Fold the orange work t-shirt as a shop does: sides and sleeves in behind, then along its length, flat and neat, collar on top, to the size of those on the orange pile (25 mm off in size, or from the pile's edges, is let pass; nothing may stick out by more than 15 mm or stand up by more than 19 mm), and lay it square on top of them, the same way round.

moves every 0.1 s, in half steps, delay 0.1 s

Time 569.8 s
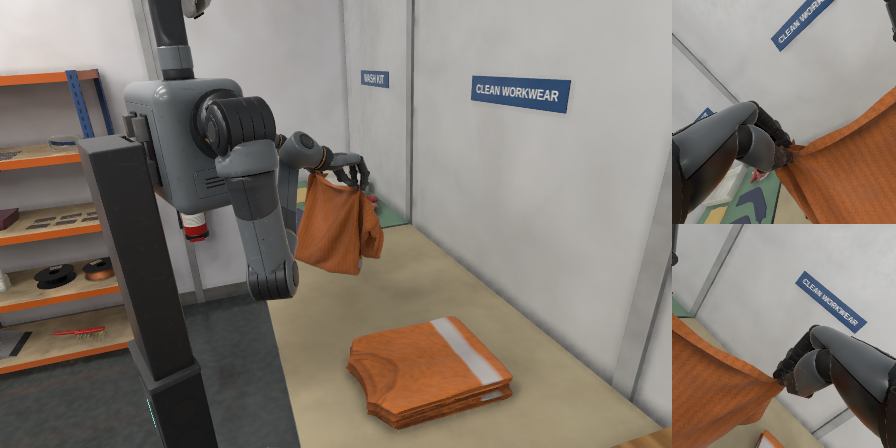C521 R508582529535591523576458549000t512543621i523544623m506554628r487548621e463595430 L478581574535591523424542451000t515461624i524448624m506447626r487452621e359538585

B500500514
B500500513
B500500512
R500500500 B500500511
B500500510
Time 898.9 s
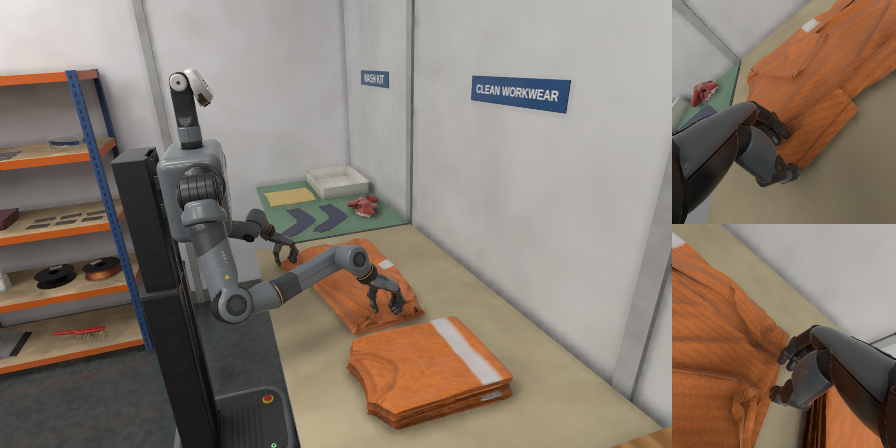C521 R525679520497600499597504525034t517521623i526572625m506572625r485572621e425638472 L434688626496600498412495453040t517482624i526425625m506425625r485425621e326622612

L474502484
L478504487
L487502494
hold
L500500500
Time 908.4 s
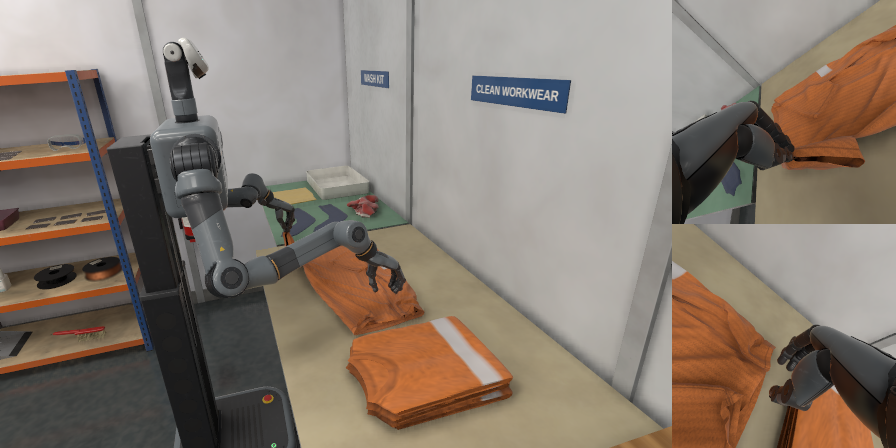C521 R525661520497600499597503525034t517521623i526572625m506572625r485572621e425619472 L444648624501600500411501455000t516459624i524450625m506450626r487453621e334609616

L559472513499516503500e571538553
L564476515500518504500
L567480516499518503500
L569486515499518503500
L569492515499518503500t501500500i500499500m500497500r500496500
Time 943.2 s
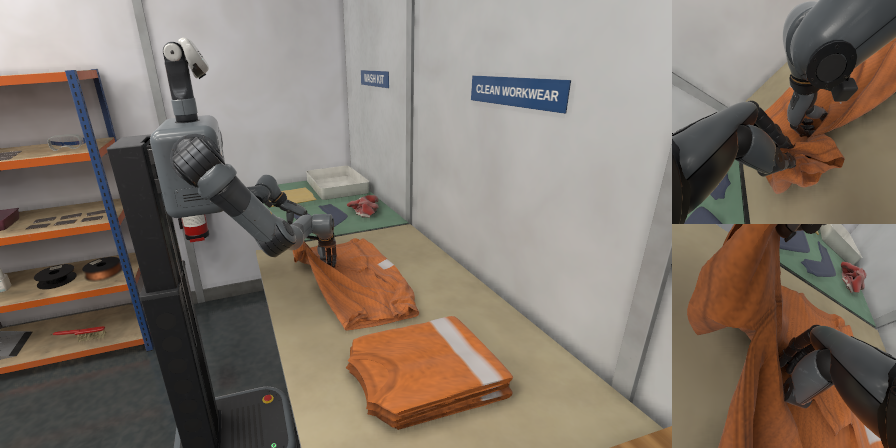C521 R477690612498598483509517598024t517527623i525567624m506567624r486563621e450612516 L453655624500600500401500485001t516468625i524451624m506451626r487452621e340610629

hold
R501504497500500500500
R501502497i500501500r500499500
Rt500501499
hold
hold
hold
Rt500500501
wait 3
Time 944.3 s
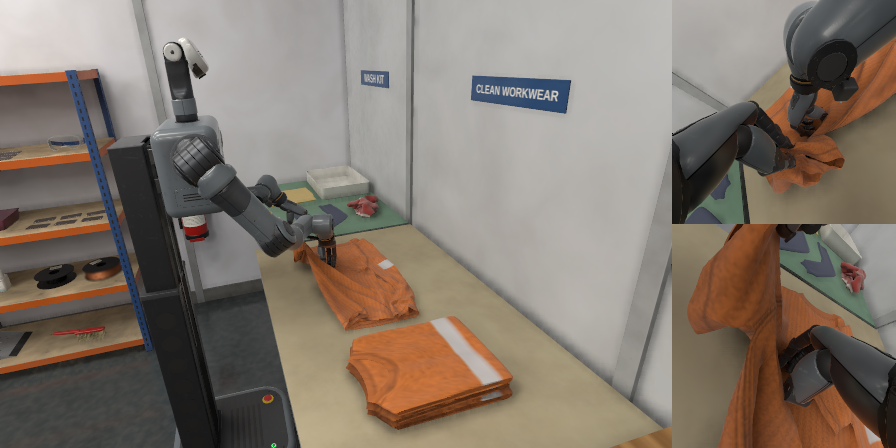C521 R477690612498599483509517598023t517528624i525567624m506567624r486562621e450612516 L453655624500600500401500485001t516468625i524451624m506451626r487452621e340610629

Rm500499501 Lm500503498
Lt501489497
Rm500499500 Lt501490498i500504499
Ri500500501r500499500 Lm500503499
hold
R500502500t500494500i500504500m500506500r499508500 Lt501491498i500504499
Ri501506500m500507500r499508500
Ri501507500r499508500
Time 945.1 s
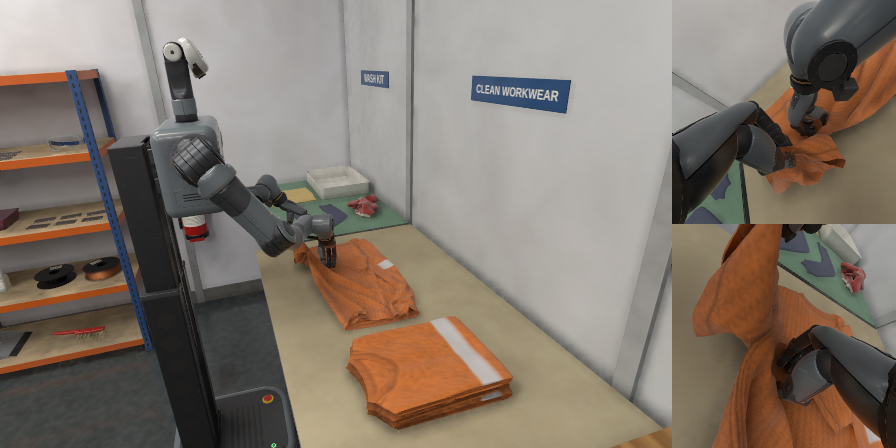C521 R477690612498599483509517598024t517526624i525567625m506567624r486563621e450612516 L453655624500600500401500485001t517467625i524449625m506451626r487452621e340610629

Rr500505500
Ri501505501 Lt500492498
Ri500505501m500502501
R500502500
hold
R500502500m500501500
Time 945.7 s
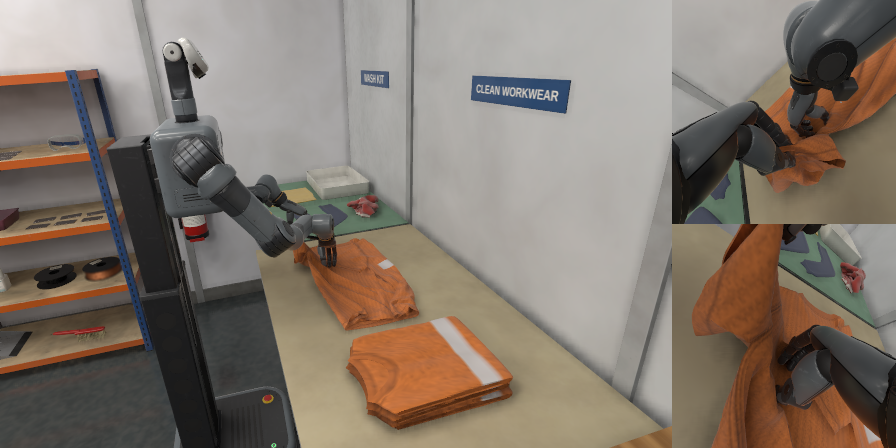C521 R477690612498599483509517598034t517522624i526573625m506572625r485572621e450612516 L453655624500600500401500485001t517467625i524449625m506451626r487452621e340610629

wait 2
R506486498500502500500 Lt501491497i500506498
R514470497500504500500 Lt501487496i499508497m500504497
R521460494500504500500i500499500m500499500 Lt501484495i499510496m500505497
R526456490500504500500i500497500
R537456485500506500500
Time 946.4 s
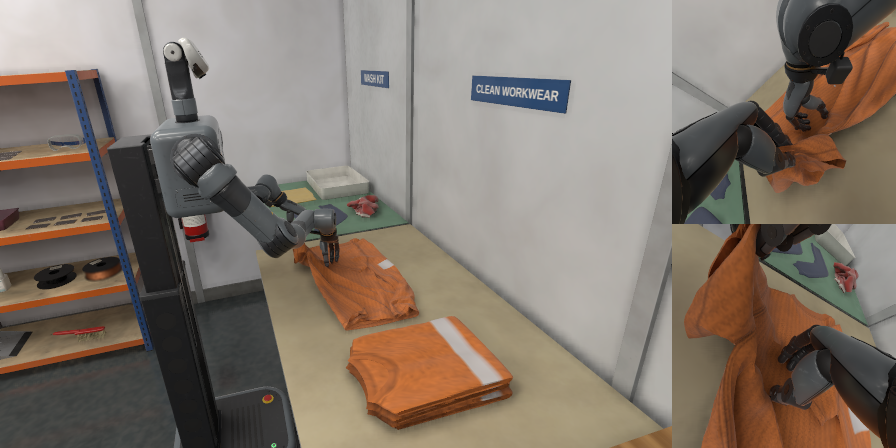C521 R481682610498599483512517598035t517522624i526574625m506572625r485572621e453611512 L453655624500600500401500485000t517467625i524449625m506451625r487452621e340610629

R545456482502508499500 L503500501
R554460478502508499500 L512498502501502502500
R558464477500506500500 L525494503499504503500
R561468475500506500500 L534494504499504503500
R564470472501508502500 L539498506499506503500
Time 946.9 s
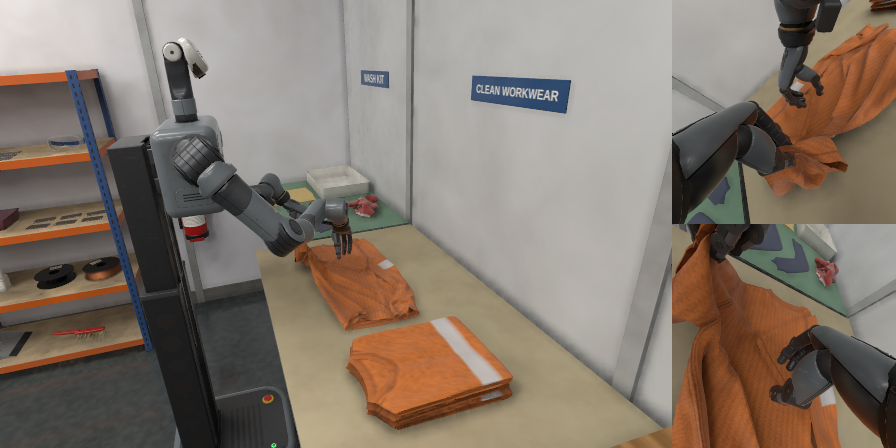C521 R494672605497599484518516597034t517522624i526573625m506572625r485572621e457609509 L457654625499600500401499487000t517467625i524449625m506451625r487452621e343611631

R564474472501508502500 L543500506499506503500
R564476472502508499500 L545500505501506504500
R560480474502508499500 L547502505501506504500
R558486472500506500500 L550508506500506504500
R554490474500506500500 L552510507499508503500
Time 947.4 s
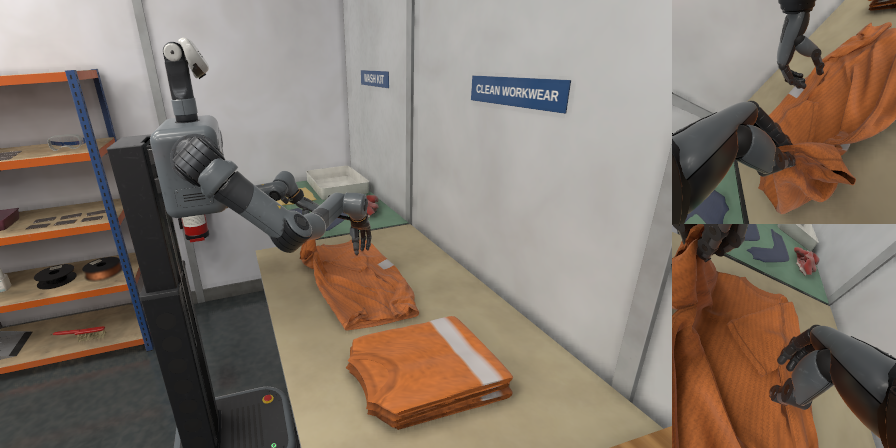C521 R511666597496599486525515596034t517522624i526573625m506572625r485572621e462604506 L469655626496600500400496492000t517467625i524449625m506451625r487452621e357616636

R551492477502506499500 L552510507499508503500
R544494480502504499500 L550512506500506504500
R536496481499504498500 L549516504501506504500
R519500488 L547520505501508502500
L545522505499508503500
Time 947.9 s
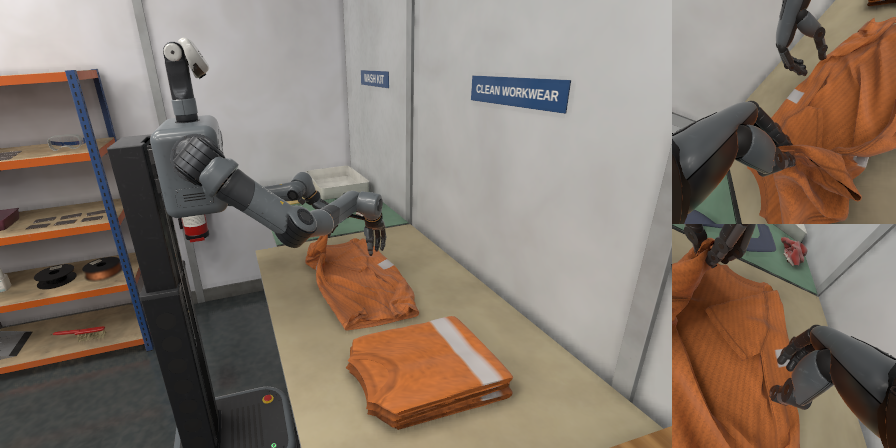C521 R523665591496599486530514594034t517522624i526573625m506572625r485572621e466601505 L484659628491600500400491500000t517467625i524449625m506451625r487452621e376618640

R500500500500500500500 L541526505499506503500
L538528504501506502500
L536530503501506504500
L530530501501506504500
L526528500501506502500
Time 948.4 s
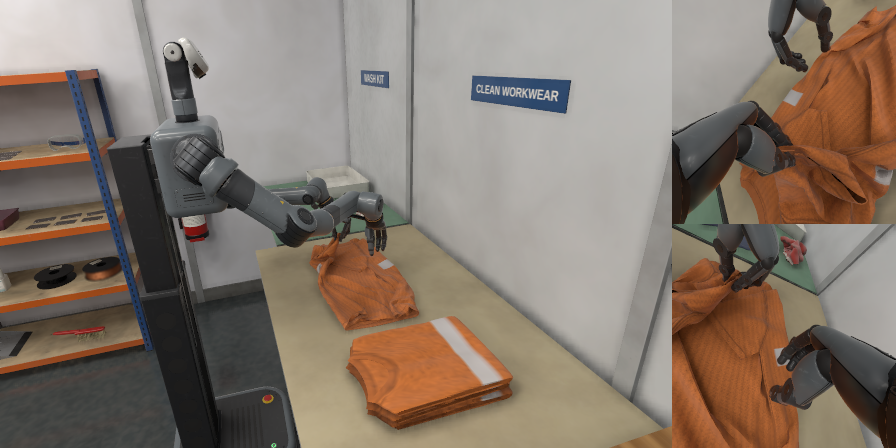C521 R523665591496599486530514594034t517522624i526573625m506572625r485572621e466600505 L494666629488599501401488505000t517467625i524449625m506451625r487452621e386618641

L522526502500506500500
L518524501501504502500
L513522501499504503500
L508512499
hold
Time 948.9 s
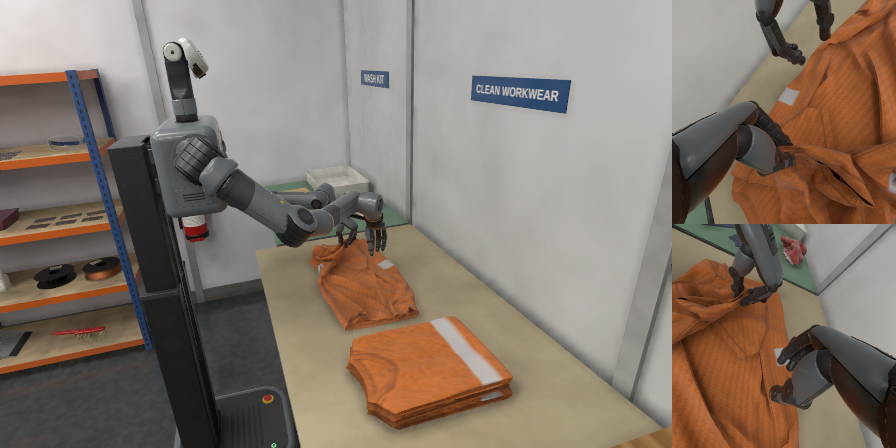C521 R523665591496599486530514594034t517522624i526573625m506572625r485572621e466600505 L499673630486599501401486510000t517467625i524449625m506451625r487452621e393618640

hold
L498500501
hold
hold
hold
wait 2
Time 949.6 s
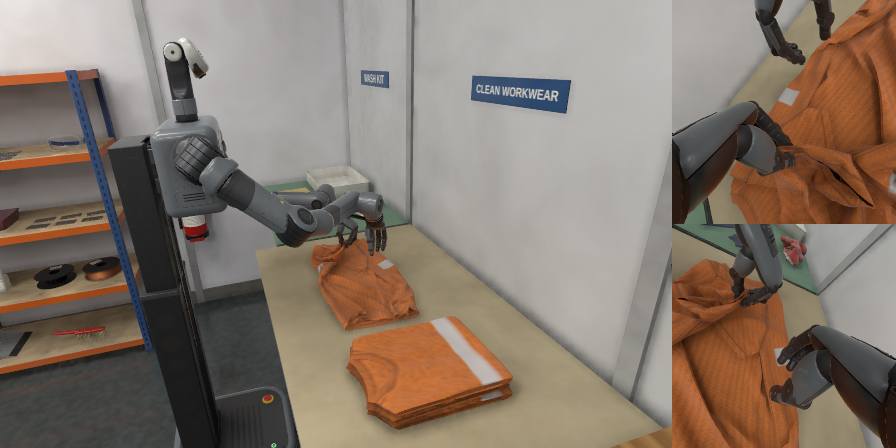C521 R523665591496599486530514594034t517522624i526573625m506572625r485572621e466600505 L499673630486599501401486510000t517467625i524449625m506451625r487452621e393618640

L507500501500502500500
L515504505500504500500
L520506507501506502500
L523506508501508502500
L525508509500510500500
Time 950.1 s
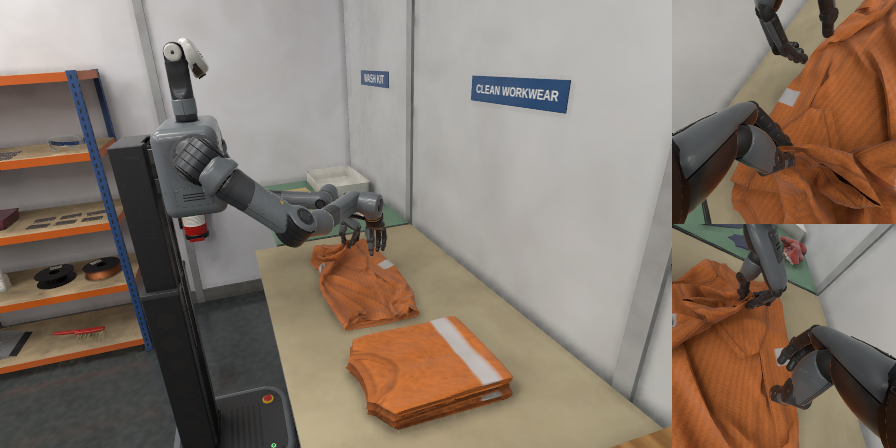C521 R523665591496599486530514594034t517522624i526573625m506572625r485572621e466600505 L502674631485599502402485513000t517467625i524449625m506451625r487452621e396617641

L526510511500510500500
L526512511501508502500
L525514509501508502500
L525516509503510501500
L523518510502510499500
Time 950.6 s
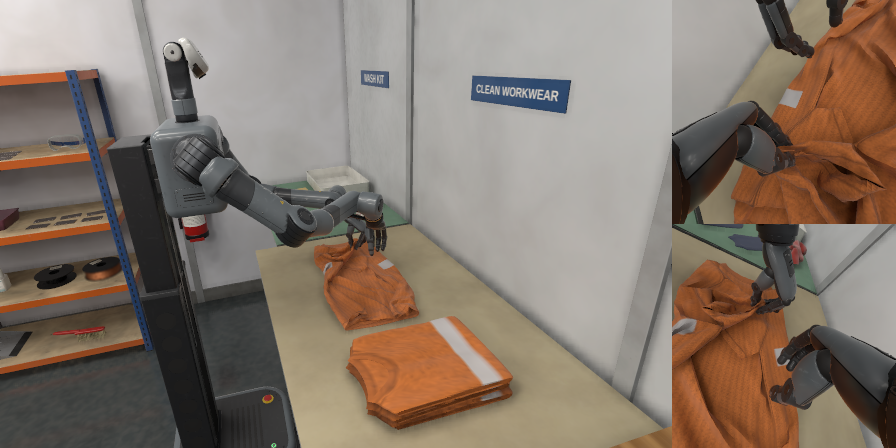C521 R523665591496599486530514594034t517522624i526573625m506572625r485572621e466600505 L510678634484599504404483522000t517467625i524449625m506451625r487452621e407613641

L521518509500508500500
L518516508500508500500
L513514506501506502500
L510512504500504500500
L506506504500504500500
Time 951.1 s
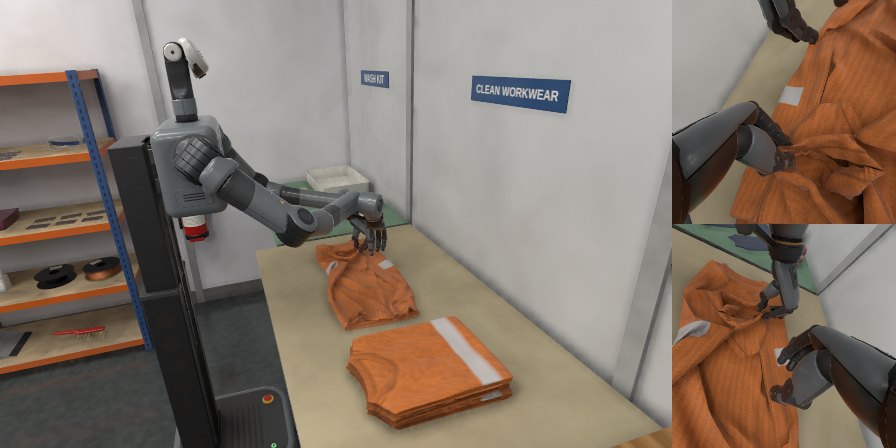C521 R523665591496599486530514594034t517522624i526573625m506572625r485572621e466600505 L514682636483598505406482528000t517467625i524449625m506451625r487452621e413611640

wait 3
L500500500
hold
R498500501t500497500i500502500m500502500r500503500
R492498507502496499500t500496500i500503500m500504500r500504500 L500500500500506500500
R484498515503492501500 L499500498500512500500
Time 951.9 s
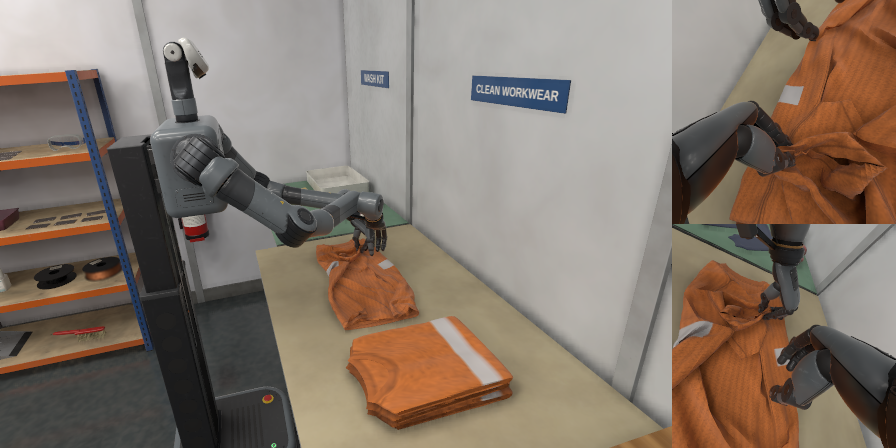C521 R523665591496599486529514594037t517520624i526574625m506573625r485574621e466601505 L515683636483598506406482530000t517467625i524449625m506451625r487452621e414610640

R478500520504488500500 L500498500500516500500
R472500522504486500500 L500498500500520500500
R469502525504486500500 L500500500500522500500
R468502528504484500500 L499502498500524500500
R466502529506484500500 L499500498500524500500
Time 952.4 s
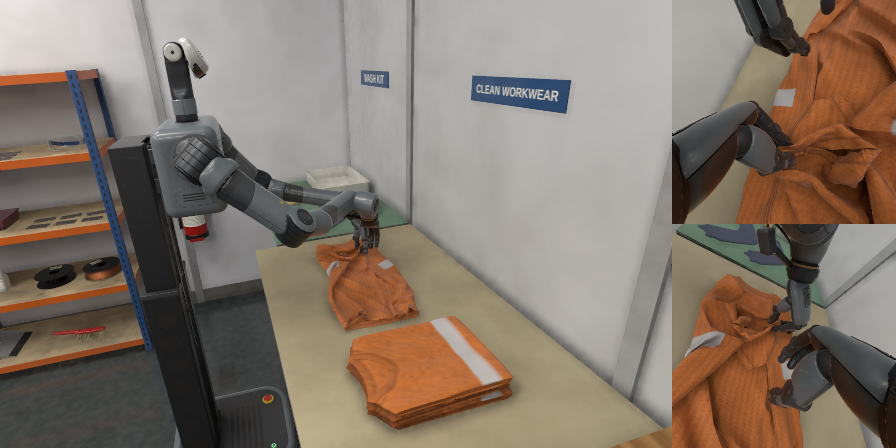C521 R517665597497599490519511598041t517518624i526576625m506576625r485576621e465601507 L515683636485598508412482544000t517467625i524449625m506451625r487452621e416609642

R465502531506482500500 L500498500500524500500
R465504531506482500500 L498500501500522500500
R464506534507480501500 L500498500500520500500
R463510532505480502500 L500498500500518500500
R464510534506480500500 L500500500500516500500
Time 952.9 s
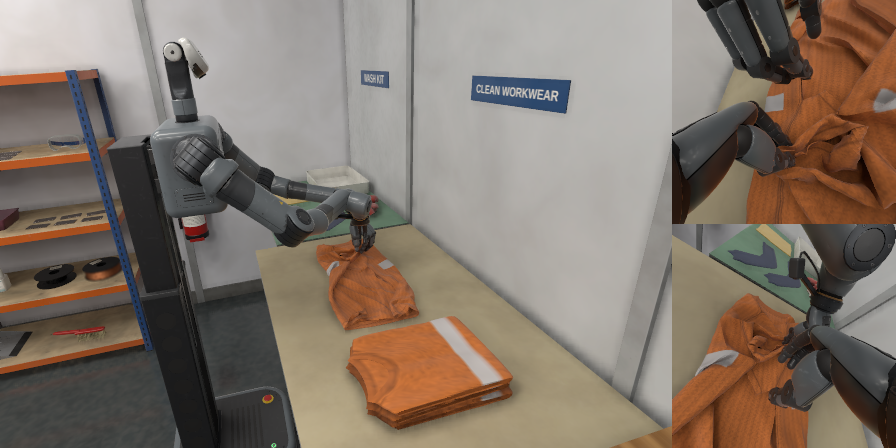C521 R508666606498600495502505600041t517518624i526576625m506576625r485576621e464602510 L515683636487598512424482562000t517466625i524449625m506451625r487452621e420606642

R465512536506482500500 L500500500
R466516533506482500500 L500500500498502501500
R470522532507480501500
R473526528507482501500
R477528524506484500500
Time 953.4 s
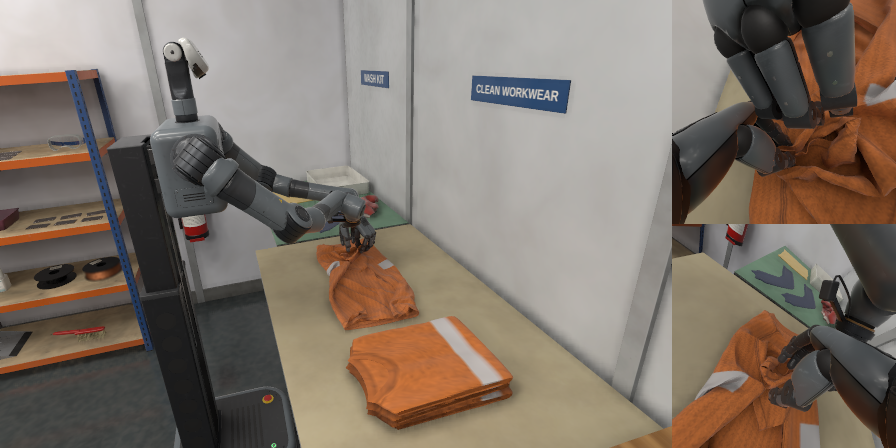C521 R498670615499600501484499599041t517518624i526576625m506576625r485576621e462602518 L515683636487599512428483568000t516466625i524450625m506451625r487452621e421605642

R482532520504484500500
R487532516504484500500
R492530512504486500500
R495528509504488500500
R496524506504490500500e499480535
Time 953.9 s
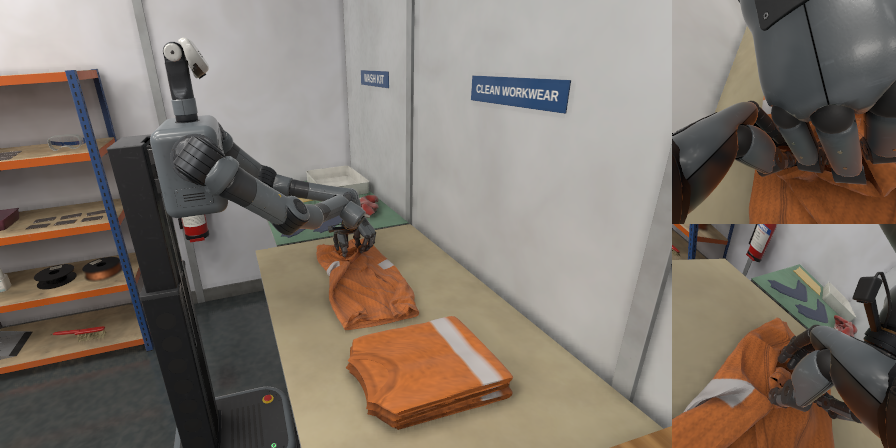C521 R494679621498600505468494595041t517518624i526576625m506576625r485576621e459599530 L515683636487599512428483567000t516466625i524450625m506451625r487452621e421605642

R499514503e502484521
Re502494506
hold
hold
hold
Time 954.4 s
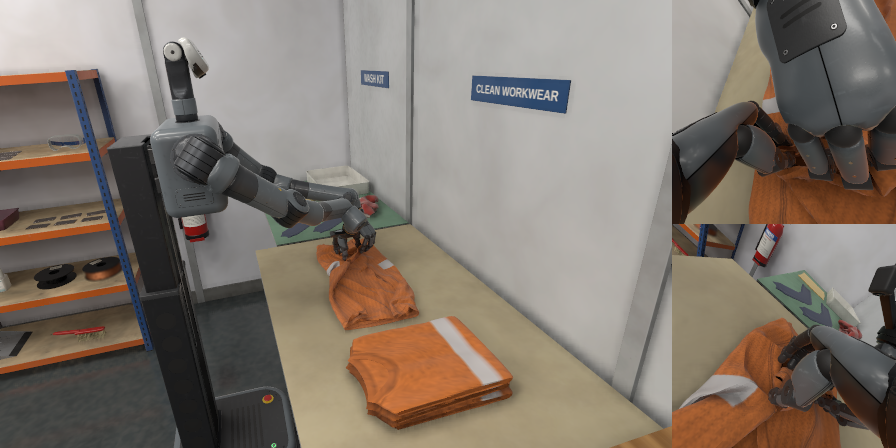C521 R494682621498600507465493594041t517518624i526576625m506576625r485576621e459597532 L515683636487599512428483567000t516466625i524450625m506451625r487452621e421605642

hold
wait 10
R500504500
R502508499
R503510501
R505512502e500480526
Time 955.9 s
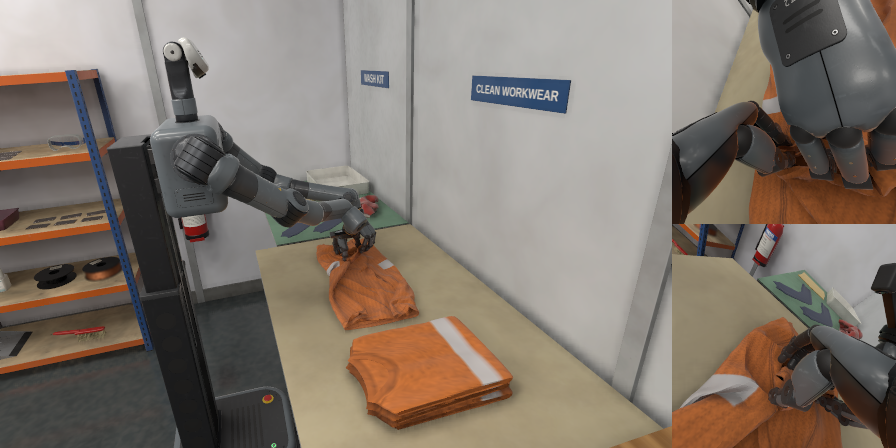C521 R494683621497600507465493594041t517518624i526576625m506576625r485576621e459596535 L515683636487599512428483567000t516466625i524450625m506451625r487452621e421605642

R503510503e497476531
R504508500e495480530
R500504500e495488519
Re499496507
hold
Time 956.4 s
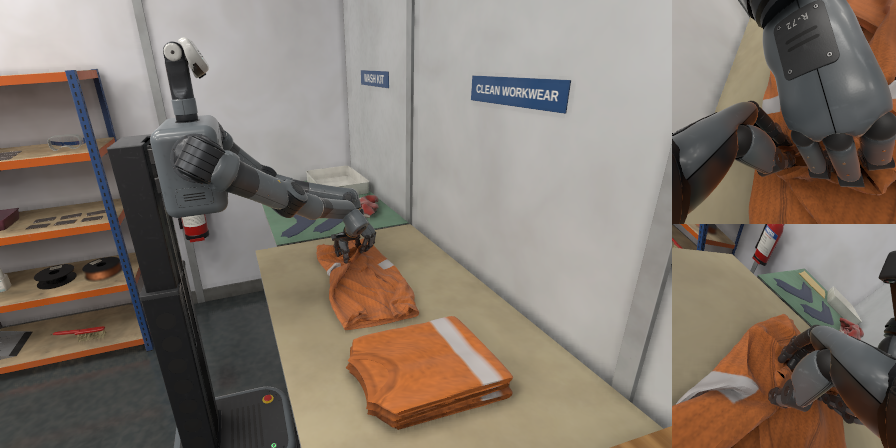C521 R495685622498600507465493594041t517518624i526576625m506576625r485576621e458592540 L515683636487599512428483567000t516466625i524450625m506451625r487452621e421605642

hold
hold
hold
R500502500500498500500t500506500i499493500m500495500r500495500
hold
Rt500506500i499493500m500495500r500495500
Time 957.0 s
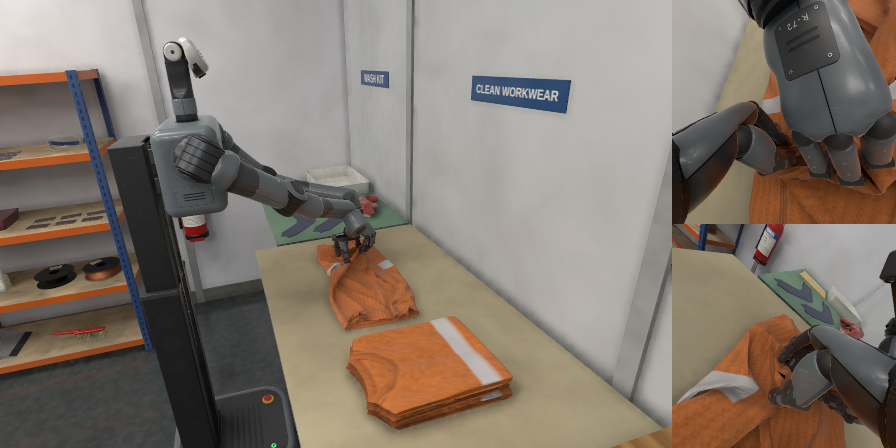C521 R495686621498600507465493593039t517519624i526574625m506575625r485575621e457591542 L515683636487599512428483567000t516466625i524450625m506451625r487452621e421605642

Rt500505500i499493500m500495500r500495500
Rt500504500i499493500m500495500r500495500
Rt500504500i499493499m500495500r500495500
Rt500504500i499492499m500495500r500495500
Rt500505500m500495500r500495500
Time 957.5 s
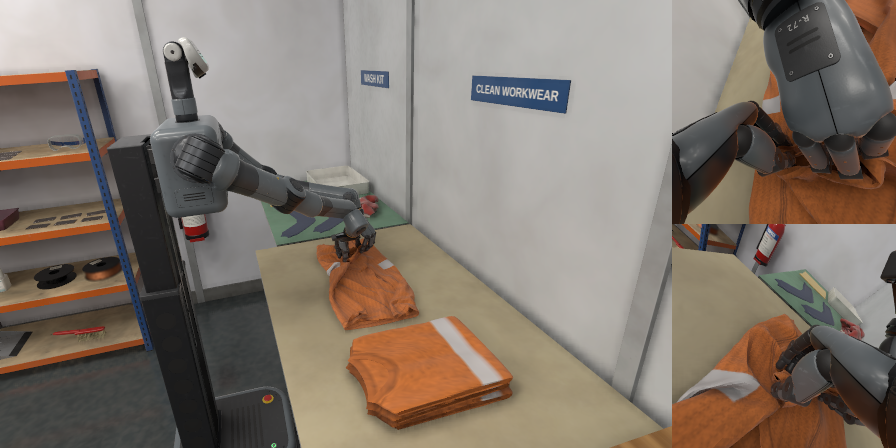C521 R495686621498600507465493593021t517527624i525562625m506566625r486566621e457590544 L515683636487599512428483567000t516466625i524450625m506451625r487452621e421605642

Rt500505500i500495500m500495500r500495500
Rt500505500i500495500m500495500r500495500
Rt500505500i500495500m500494500r500495500
Rt500505500i499495500m500494500r500495500
Rt500506500i499494500m500494500r500495500
